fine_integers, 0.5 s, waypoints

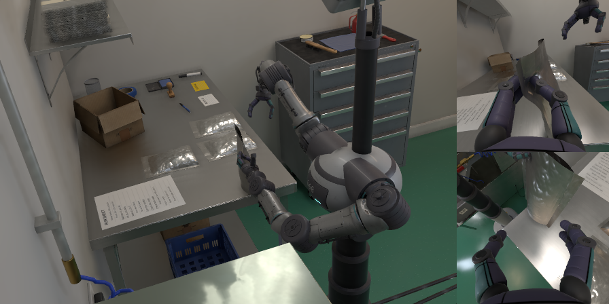R 90 -481 1129, 44 52 -73, 77 -64 0, 65, tips 0 -39 96, 8 38 97, -8 38 97. L 220 -324 1079, 0 -99 12, -97 -3 -23, 0, tips 0 2 97, 8 -6 100, -8 -2 98. Camera 605 946 1900, -22 -83 -52, -94 31 -10
9011,-48103,112859,-24172,-11273,-9471,6526,0,-3888,9630,760,3758,9707,-760,3778,9709,21992,-32436,107881,10089,-12810,14464,0,0,166,9651,760,-614,9974,-760,-213,9795

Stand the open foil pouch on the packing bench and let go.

9013,-48104,112858,-24171,-11273,-9471,6561,0,-3908,9626,760,3788,9703,-760,3808,9705,20805,-32256,107920,10088,-12807,14466,0,0,-317,9375,760,266,9517,-760,242,9528
